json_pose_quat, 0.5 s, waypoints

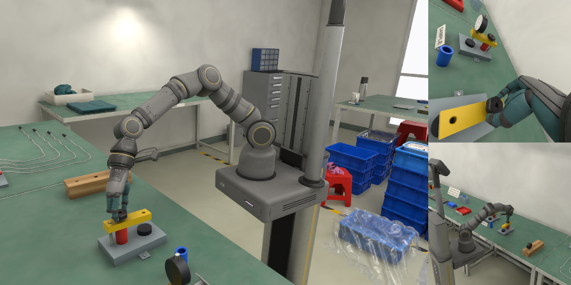R 582 94 911, -1 -1 -100, 66 75 -1, 21, tips 12 15 104, 13 60 105, 6 37 61. Base. Camera 744 762 1324, -52 -79 -32, -84 54 3
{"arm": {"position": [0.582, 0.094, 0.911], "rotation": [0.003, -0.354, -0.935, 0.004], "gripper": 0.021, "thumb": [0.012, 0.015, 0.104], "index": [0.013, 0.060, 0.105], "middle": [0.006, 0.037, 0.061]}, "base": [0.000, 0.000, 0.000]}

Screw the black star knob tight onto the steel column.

{"arm": {"position": [0.583, 0.093, 0.911], "rotation": [0.001, -0.759, -0.651, 0.000], "gripper": 0.005, "thumb": [0.014, 0.032, 0.101], "index": [0.015, 0.045, 0.101], "middle": [0.006, 0.037, 0.056]}}
